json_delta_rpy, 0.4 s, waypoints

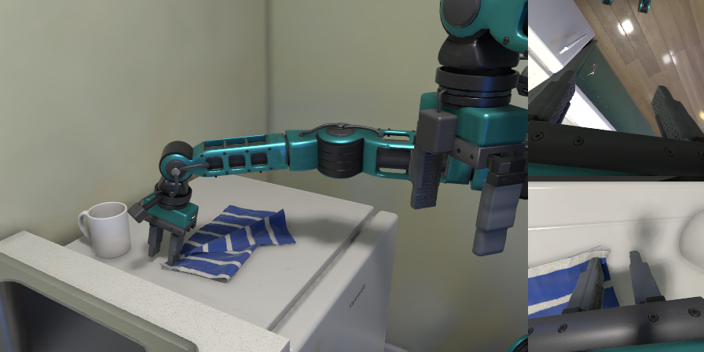R 629 -500 21, 20 -13 -97, 76 -60 24, 34. L 346 -29 289, 0 0 -100, 0 100 0, 94. Camera 650 329 511, -25 -89 -38, -96 28 -1

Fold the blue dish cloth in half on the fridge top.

{"right": {"position": {"x": -1.4, "y": -0.5, "z": 16.6}, "rotation": {"roll": 0.4, "pitch": 0.0, "yaw": -0.1}}}
